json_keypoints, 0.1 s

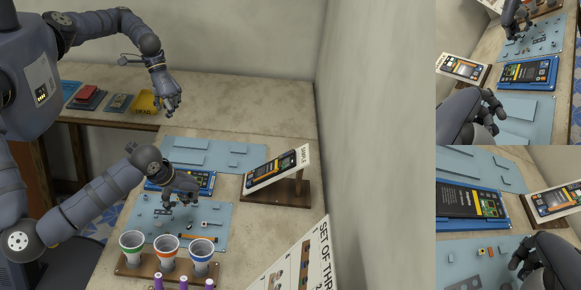R 520 -143 840, -2 -3 -100, 69 72 -4, 9, tips 18 30 106, 18 64 108, 7 44 75, -10 40 66, -21 39 60. L 404 187 922, 0 0 -100, -67 74 0, 23, tips 16 -20 107, 17 -73 108, 6 -43 74, -10 -40 66, -22 -39 59. Base. Camera 714 -1049 1644, -9 83 -55, 99 13 3
{"right": {"points": [522.3, -139.2, 959.8, 509.7, -153.6, 840.4, 529.8, -132.5, 839.3], "thumb": [17.8, 29.7, 106.1], "index": [17.7, 64.0, 107.6], "middle": [6.6, 43.7, 74.6], "ring": [-9.6, 40.1, 66.3], "little": [-21.5, 38.9, 59.7]}, "left": {"points": [404.0, 186.6, 1041.8, 389.8, 202.8, 921.8, 418.4, 171.0, 921.7], "thumb": [16.0, -20.5, 106.8], "index": [17.0, -73.2, 107.8], "middle": [6.0, -43.4, 73.9], "ring": [-10.2, -40.2, 65.8], "little": [-21.7, -39.1, 59.5]}, "base": [0.0, 0.0, 0.000]}

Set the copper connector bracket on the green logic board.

{"right": {"points": [524.4, -125.8, 958.7, 517.2, -141.1, 839.0, 529.8, -114.8, 838.4], "thumb": [17.8, 29.5, 106.2], "index": [17.4, 63.9, 107.6], "middle": [6.6, 43.7, 74.7], "ring": [-9.6, 40.1, 66.5], "little": [-21.3, 38.7, 60.2]}, "left": {"points": [404.0, 186.8, 1041.7, 389.7, 203.0, 921.8, 418.5, 171.0, 921.7], "thumb": [16.0, -20.6, 106.8], "index": [17.0, -72.9, 107.1], "middle": [6.0, -43.4, 74.0], "ring": [-10.3, -40.1, 65.8], "little": [-21.0, -39.3, 58.8]}}
